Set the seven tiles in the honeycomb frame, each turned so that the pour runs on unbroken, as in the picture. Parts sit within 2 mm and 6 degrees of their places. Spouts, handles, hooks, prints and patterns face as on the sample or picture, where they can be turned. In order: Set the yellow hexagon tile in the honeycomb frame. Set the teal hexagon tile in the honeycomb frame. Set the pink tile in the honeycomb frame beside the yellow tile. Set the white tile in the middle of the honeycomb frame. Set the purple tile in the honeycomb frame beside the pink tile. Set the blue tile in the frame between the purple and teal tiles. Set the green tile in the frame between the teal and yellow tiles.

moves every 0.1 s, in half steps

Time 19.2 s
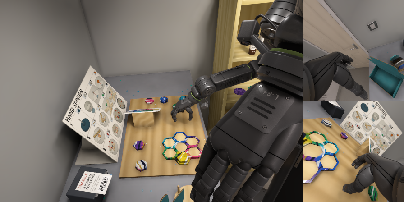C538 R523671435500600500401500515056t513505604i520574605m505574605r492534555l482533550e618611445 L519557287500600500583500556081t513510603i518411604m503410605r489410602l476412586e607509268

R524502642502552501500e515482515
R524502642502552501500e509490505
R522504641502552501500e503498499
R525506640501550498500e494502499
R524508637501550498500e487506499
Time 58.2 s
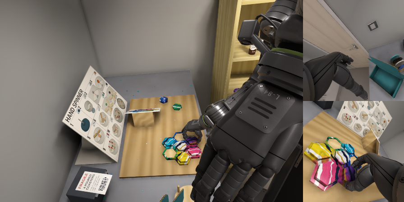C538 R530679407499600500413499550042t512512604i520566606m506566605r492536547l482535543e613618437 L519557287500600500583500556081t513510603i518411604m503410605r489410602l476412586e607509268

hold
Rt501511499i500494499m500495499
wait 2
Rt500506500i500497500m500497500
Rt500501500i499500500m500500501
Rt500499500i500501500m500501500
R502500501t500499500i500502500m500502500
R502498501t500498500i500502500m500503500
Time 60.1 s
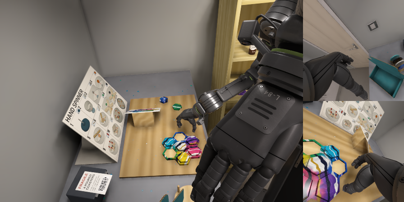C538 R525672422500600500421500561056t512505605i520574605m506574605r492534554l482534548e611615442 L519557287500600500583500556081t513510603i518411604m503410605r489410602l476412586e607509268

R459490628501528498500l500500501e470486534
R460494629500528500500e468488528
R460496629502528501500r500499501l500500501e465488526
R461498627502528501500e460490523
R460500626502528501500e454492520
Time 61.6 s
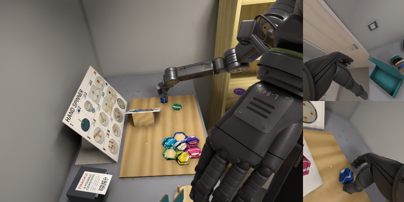C538 R502676487501600499461501592056t512505605i520574605m506574605r492534555l482532550e584610452 L519557287500600500583500556081t513510603i518411604m503410605r489410602l476412586e608509268

R501512503
hold
hold
hold
hold
R504508500
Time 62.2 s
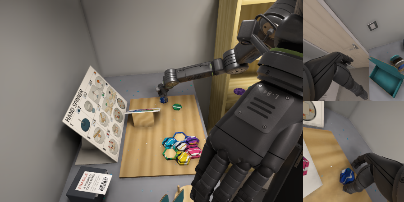C538 R502677488501600500461500592056t512505605i520574605m506574605r492534555l482532550e583611451 L519557287500600500583500556081t513510603i518411604m503410605r489410602l476412586e608509268

R506516501
R506520501
R504518500
hold
R503506499
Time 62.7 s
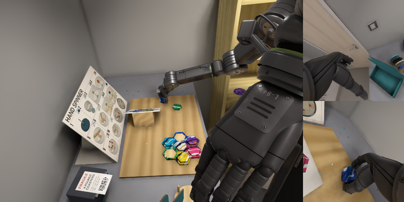C538 R503681488501600500461500592056t512505605i520574605m506574605r492534555l482532550e582612450 L519557287500600500583500556081t513510603i518411604m503410605r489410602l476412586e608509268

hold
hold
hold
Rt500502500i500498500m500497500
Rt500505500i500496500m500495500
Ri500496500
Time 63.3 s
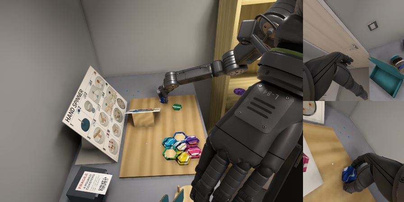C538 R503681488501600500461500592051t512507605i520571605m506571605r492534555l482532550e582612450 L519557287500600500583500556081t513510603i518411604m503410605r489410602l476412586e608509268

Rt500504500i500496500m500495500
Rt500504500i500495500m500495500
Rt500504500i500495500
Rt500502500i500499500m500499500
Rt501508499i500498499m500497499r500500499l501501498
Rt501514498i500495499m499494498r500500497
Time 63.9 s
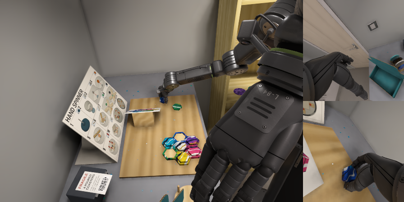C538 R503681488501600500461500592044t513511605i520567605m506567605r492534555l482533550e582612450 L519557287500600500583500556081t513510603i518411604m503410605r489410602l476412586e608509268

Rt501515498i499494499m499493498
R503496499t501515497i499492499m500491498l501500498
R503488499t500515498r500500498
R503478499r500500498l500500498e505492512
R503470499r500500498l500500498
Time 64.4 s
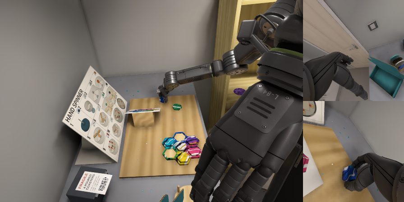C538 R503680488501600500461500592041t513512604i519566605m506566605r492533552l483533547e582611450 L519557287500600500583500556081t513510603i518411604m503410605r489410602l476412586e608509268

R503464499
R504464493499494502500t501514498m499493499r500500498l500500498
R506466485500486500500i500494500r500500498
R509470468499474502500t501513498l500500498
R512474454500462500500r500501498l500501498
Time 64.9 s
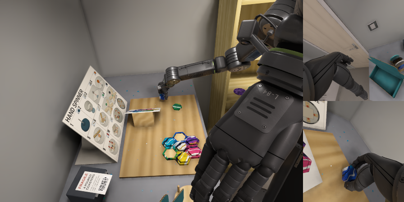C538 R503674486501600500456500590041t512512604i520566605m505566605r492533549l482533544e586609453 L519557287500600500583500556081t513510603i518411604m503410605r489410602l476412586e608509268

R514476437499452502500t501512499
R517478425499448502500t500511499m500494499
R519482417499448502500r499501499l500501499e548476520
R520484415499448502500i500495500
R518486414498446499500r500501500
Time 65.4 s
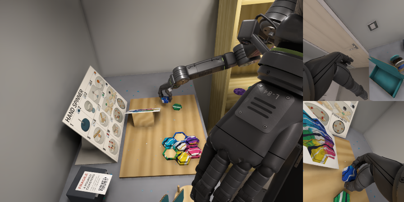C538 R506670472500600501428499570042t512511605i520566606m505566605r491535547l482535542e596606457 L519557287500600500583500556081t513510603i518411604m503410605r489410602l476412586e608509268

R518486414498446499500t501511499r500502500
R518488414498446499500t501510499m500495499
R518490414499448502500i499496499
R517494416499448502500t501509499
R517496416499446502500l500500501
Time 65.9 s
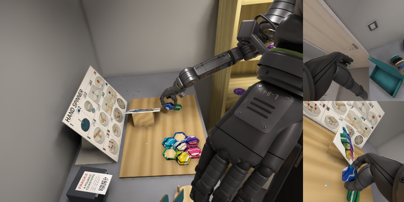C538 R509668457500600501409500543042t512511605i520566606m505566605r492537547l482535542e601601461 L519557287500600500583500556081t513510603i518411604m503410605r489410602l476412586e607509268

R517498416498446499500t501510499
R518502414498446499500t500512498i500495499m500494498
R518506414498448499500t500513498i500494499
R517508416499448502500e473472524
R519510417500446500500e464472523
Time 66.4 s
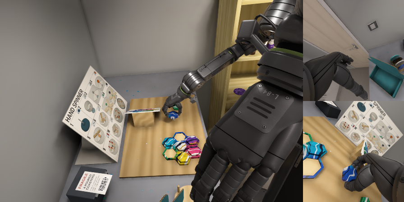C538 R512668438500600500400500504042t512512604i520566605m506566605r492537547l481535543e600596465 L519557287500600500583500556081t513510603i518411604m503410605r489410602l476412586e607509268

R519510417500446500500m500493499
R518510414498446499500
R517512416498448499500
R514514425498450499500
R512514438500454500500
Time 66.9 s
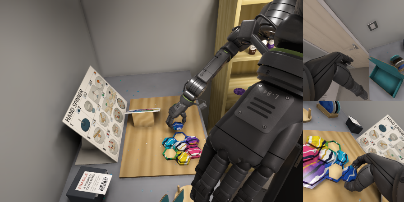C538 R516671421500600500405500468041t512512604i520566605m506566605r492537547l481535543e591592468 L519557287500600500583500556081t513510603i518411604m503410605r489410602l476412586e608509268

R509516455499464502500
R508516470499474502500
R507518483
R505518491500492500500t501512499m499494499
R504514497
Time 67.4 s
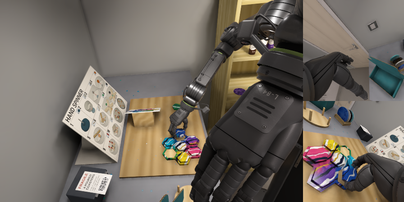C538 R517675415499600500413499451042t512512604i520566605m506566605r492537547l481535543e585591468 L519557287500600500583500556081t513510603i518411604m503410605r489410602l476412586e608509268

hold
hold
hold
hold
R503506499
R504512497500498500500
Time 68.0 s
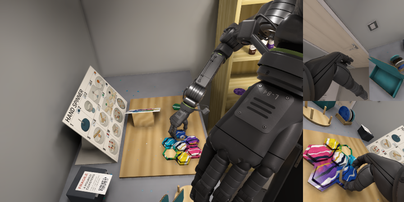C538 R517676415500600500413500451042t512512605i520566605m505566605r492537547l481535543e584591468 L519557287500600500583500556081t513510603i518411604m503410605r489410602l476412586e608509268

R504518497
R504518497
hold
hold
hold
Rt501509499i499496500m500496499
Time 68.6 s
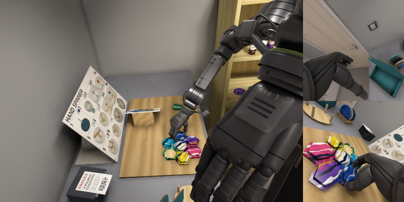C538 R517679415500600500413500450042t512511605i520566605m505566605r492537547l481535543e584593467 L519557287500600500583500556081t513510603i518411604m503410605r489410602l476412586e608509268

R503500499500498500500t500503500i500499500m500498500
Rt500499500i500501500m500501500
R503498502t500499500i500501500m500501500
Rt500498500i500502500m500502500
R503494502t500498500i500502500m500503500
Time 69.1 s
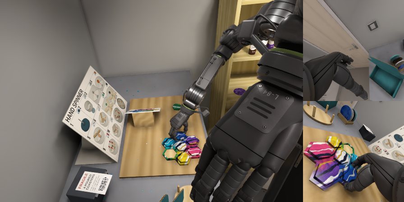C538 R517679415500600500414500449045t512510605i520568605m505567605r492537547l481535543e583592467 L519557287500600500583500556081t513510603i518411604m503410605r489410602l476412586e607509268

R503488499
R503482499
R503478502500506500500m500501500r500499501l500500501
R503476506500514500500t500501500
R503478515500528500500r500499503l500499503
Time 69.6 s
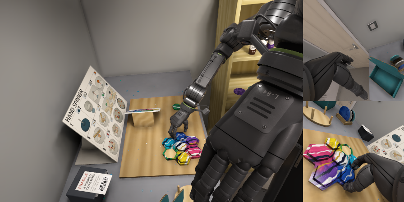C538 R517676415500600500413500451049t512508605i520569605m505569605r492536548l481535544e585591468 L519557287500600500583500556081t513510603i518411604m503410605r489410602l476412586e608509268

R503478524500538500500r500498506l501498505
R505482532500546500500
R506484538500550500500r500500503
R506488542500550500500r500500502l500500501
R505490544500550500500l500500501
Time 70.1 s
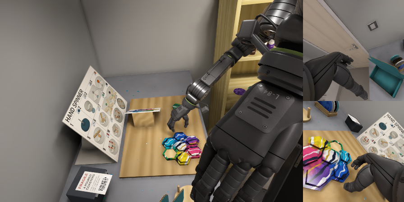C538 R517673421500600500402500479048t512509605i520569605m505570605r492534554l482533549e597597464 L519557287500600500583500556081t513510603i518411604m503410605r489410602l476412586e608509268

R505492544500550500500e550534464
R506494542502552501500r500500501e545536461
R506494542502552501500l501500501e539536458
R504496541502552501500
R506496542500550500500
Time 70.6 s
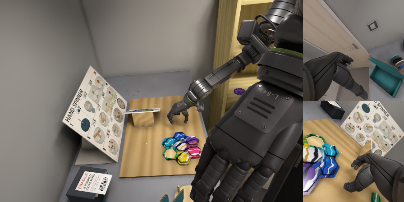C538 R518672430500600500401500515048t512509605i520569605m505570605r492534555l482533550e607604456 L519557287500600500583500556081t513510603i518411604m503410605r489410602l476412586e607509268

R504498541500550500500
R506498542500550500500
R504498541502550501500
R506498542503550499500
R504500541503550499500
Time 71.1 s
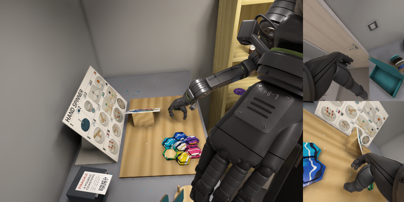C538 R518671439500600499412500548048t512509605i520569605m505570605r492534555l482533550e611611448 L519557287500600500583500556081t513510603i518411604m503410605r489410602l476412586e607509268

R506500542501550498500
R505500544500552500500e490528465
R506500542500552500500e486526467
R503500543502552501500
R506500542502550501500
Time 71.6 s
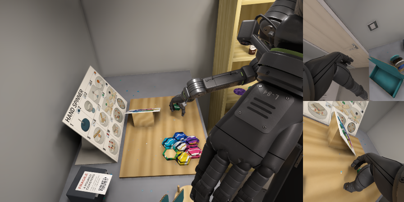C538 R519672447500600499432501573048t512509605i520569605m505570605r492534555l482533550e609617440 L519557287500600500583500556081t513510603i518411604m503410605r489410602l476412586e607509268

R503500543502550501500
R504500541500550500500
R506500542501550498500
R503500543501550498500e464526462
R503500543502550501500e454540417
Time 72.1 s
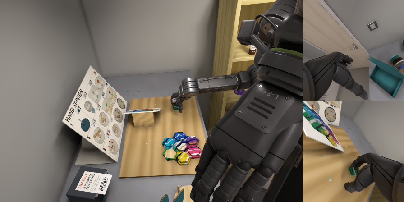C538 R519672456500600499464501593048t512509605i520569605m505570605r492534555l482533550e604621434 L519557287500600500583500556081t513510603i518411604m503410605r489410602l476412586e607509268

R503500543502550501500e440548382
R507502541500550500500e427544368
R508506539501550498500e415532382
R508508539501550498500e410518407
R506510535501548498500e412506428
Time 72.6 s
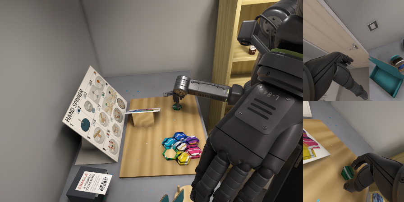C538 R519673465499600499498501600048t512509605i520569605m505570605r492534555l482533550e591629412 L519557287500600500583500556081t513510603i518411604m503410605r489410602l476412586e607509268

R506510531501544498500e419498448
R503512523501536498500e435496464
R503512515503526499500e452494475
R502514508e468496480
R503516502e479496484
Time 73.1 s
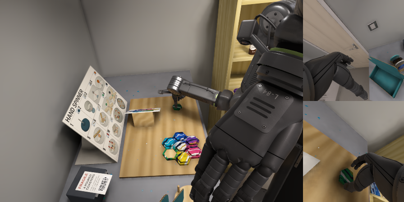C538 R520675470500600499522501598048t512509605i520569605m505570605r492534555l482533550e578628404 L519557287500600500583500556081t513510603i518411604m503410605r489410602l476412586e608509268

R503512499e488498489
Re494500494
hold
hold
hold
R503502502t500497500i500504500m500503500
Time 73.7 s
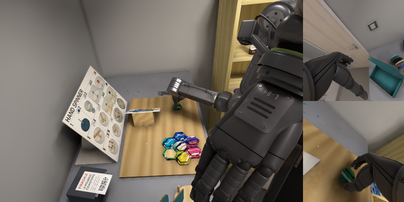C538 R520677470500600500522500597048t512509605i520569605m505570605r492534555l482533550e577628403 L519557287500600500583500556081t513510603i518411604m503410605r489410602l476412586e608509268

R507506504500502500500t500496500i500505500m500504500e491498491
R507512504i500504500e487496486
R506516501e484496484
R504518500e490498490
R503514499
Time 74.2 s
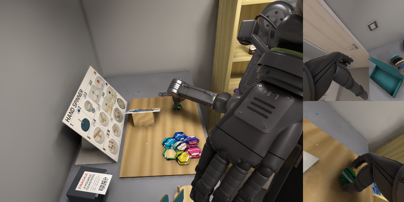C538 R520680470500600500523500597056t512505605i520573605m505573605r492534555l482533550e575628401 L519557287500600500583500556081t513510603i518411604m503410605r489410602l476412586e608509268

R503510499
hold
hold
hold
Rt500502500i500497500m500497500
Rt500504500i500495500m500495500
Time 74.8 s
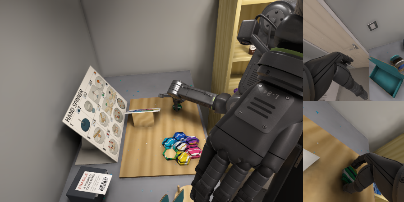C538 R520681470500600500523500597055t512505605i520573605m505573605r492534555l482533550e575628401 L519557287500600500583500556081t513510603i518411604m503410605r489410602l476412586e608509268

Ri500495500
Rt500504500i500495500m500495500
Rt500504500i500496500m500496500
Rt500504500
Rt500500499i500499500m501500500
Rt501506500i500497500m500498500r500500499l500500499
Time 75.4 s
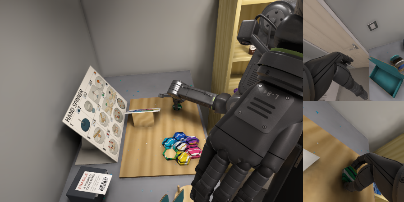C538 R520681470500600500523500597044t512510605i520567605m505567605r492534555l482533550e575628401 L519557287500600500583500556081t513510603i518411604m503410605r489410602l476412586e608509268

Rt501512499i500495500m500495499r500500497l500500498
Rt501515498i499493499m499493498
R503496499l501500498
R503488499t501515497i499490498m500491498r500500498l501500498
R503478499t501515498i500491499r500500498e491496488
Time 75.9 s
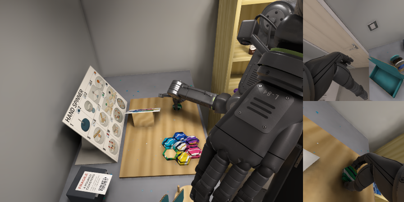C538 R520681470500600500523500597041t513512604i519566605m505566605r492534552l483533547e575628401 L519557287500600500583500556081t513510603i518411604m503410605r489410602l476412586e608509268

R503470499m500492499r500500498l500500498e486496481
R503466499t500514498i500493499r500500498l500500498e480494478
R502468501500506500500m499494499r500500498e476494477
R502472501500514500500t500512499r500500498l500500498e468490480
R503478499500526500500t501511499i499495500m500495499r500501498e451484477
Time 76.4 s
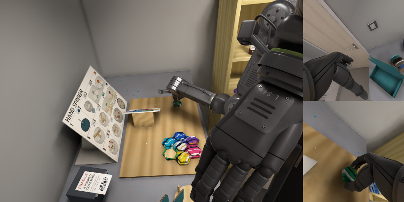C538 R520676471500600500525500597041t512511604i520565605m505565605r492534550l482533545e571627397 L519557287500600500583500556081t513510603i518411604m503410605r489410602l476412586e608509268

R503482499500538500500l500501499e437476477
R503486499500546500500t501511499l500501499e426470477
R503488499500550500500r499501499e423466482
R503492499500550500500t501510499l500501499e423464487
R503494499501550498500i500495499m500496499e425462495
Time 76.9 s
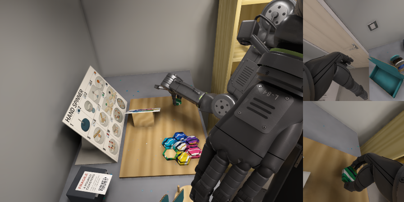C538 R521673471500600500553501585042t513511604i520565606m505565605r491535548l482534543e558621393 L519557287500600500583500556081t513510603i518411604m503410605r489410602l476412586e608509268

R503496499501550498500r500501499e428458501
R503498499501550498500t500509499r500501500e432458508
R503498499500550500500e436456512
R503500499500550500500t500511499m500495499e439456519
R503502499500550500500e442456525
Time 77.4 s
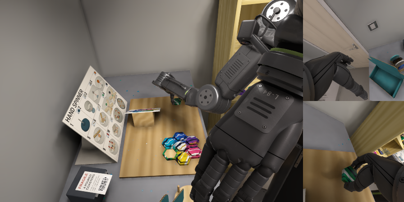C538 R521672471500600500579500562042t512511604i520565605m506565605r491536547l482535543e544613394 L519557287500600500583500556081t513510603i518411604m503410605r489410602l476412586e608509268

R501504498500550500500t501512499e445454529
R501506498500546500500r500500499e449454534
R501506498500542500500t501511499e455458535
R504510497500534500500
R504514497500524500500e480478528
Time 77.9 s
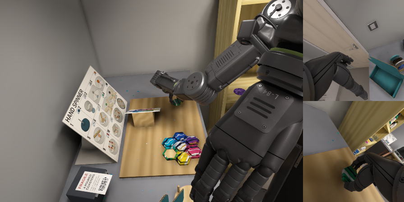C538 R520674471500600500594500534042t513511604i520565605m506565605r491536547l482535543e535605400 L519557287500600500583500556081t513510603i518411604m503410605r489410602l476412586e608509268

R504520497500514500500e489486524
R503526499e493490521
R503528499e498496520
R502528501e499498518
R503520499e498496515
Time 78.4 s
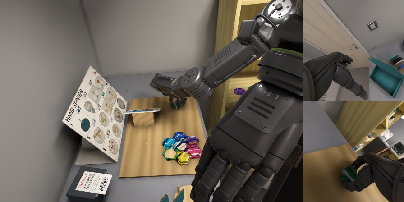C538 R521679470500600500596500528042t513511604i520565605m506565605r491536547l482535543e533603404 L519557287500600500583500556081t513510603i518411604m503410605r489410602l476412586e608509268

R503512499e497496510
R503504499e497496505
hold
hold
hold
Rt501505500i500497500m500497500
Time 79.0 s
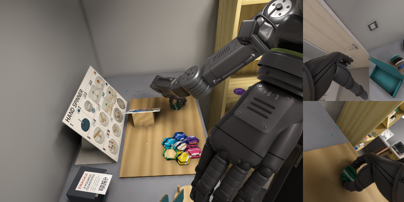C538 R521681470500600500596500529042t513511604i520565605m506565605r491536547l482535543e533603406 L519557287500600500583500556081t513510603i518411604m503410605r489410602l476412586e608509268

R503500499t500499500i500499500m500499500e495494502
Ri500501500m500501500e492490502
R503498499t500499500i500502500m500502500
Rt500499500i500503500m500503500
R503494499t500498500i500503500m500503500
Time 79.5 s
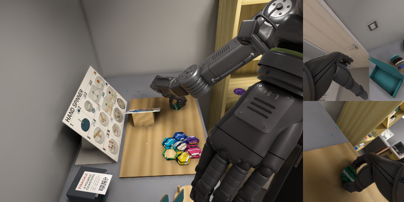C538 R521681470500600500596500529046t513509605i520567605m506567605r491536547l482535543e532601406 L519557287500600500583500556081t513510603i518411604m503410605r489410602l476412586e608509268

R503488499t500495500i500506500m500506500r500499503l500499503
R503480499500498500500t500497500
R503472499500492500500t500498500r500498506l500498505
R503466499500486500500l500499503
R503466499500474500500r500500503l500500503e490486460
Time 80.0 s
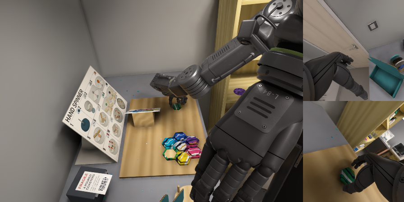C538 R521678470500600500595500531055t513505605i520573605m506573605r492534551l482533547e531600403 L519557287500600500583500556081t513510603i518411604m503410605r489410602l476412586e608509268

R503470502500464500500r500500502l501500501
R503476499500454500500r500500502l501500501
R503482499500452500500l501500501
R503486499502450501500l500500501
R503490499502450501500r500500501l500500501
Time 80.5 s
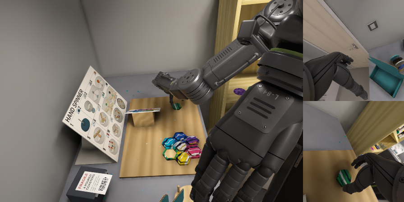C538 R520673470500600500582500557056t513505605i520573605m506573605r492534555l482533549e531599393 L519557287500600500583500556081t513510603i518411604m503410605r489410602l476412586e608509268

R503494499502450501500
R503496499500450500500e510504462
R503498499500450500500
R503498499500450500500
R503500499502450501500
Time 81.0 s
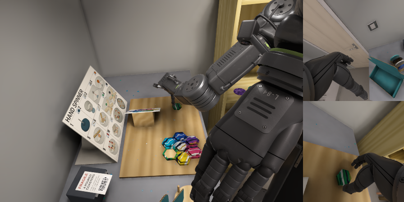C538 R520673470500600499557501582056t513505605i520573605m506573605r492534555l482533550e533600386 L519557287500600500583500556081t513510603i518411604m503410605r489410602l476412586e608509268

R503502499502452501500
R504504500502454501500
R503504502500458500500
R504508500500466500500e510508490
R503510499500476500500
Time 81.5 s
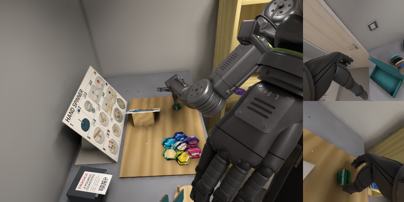C538 R520674471500600500529500596056t513505605i520573605m506573605r492534555l482533550e536602381 L519557287500600500583500556081t513510603i518411604m503410605r489410602l476412586e608509268

R503514499500486500500
R503516499
R503514499
hold
R503502499
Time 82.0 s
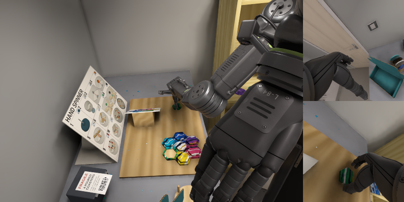C538 R520677470500600500523500597056t513505605i520573605m506573605r492534555l482533550e537604382 L519557287500600500583500556081t513510603i518411604m503410605r489410602l476412586e608509268

hold
hold
R503508502500498500500
R503518504
R503522504
R503520502
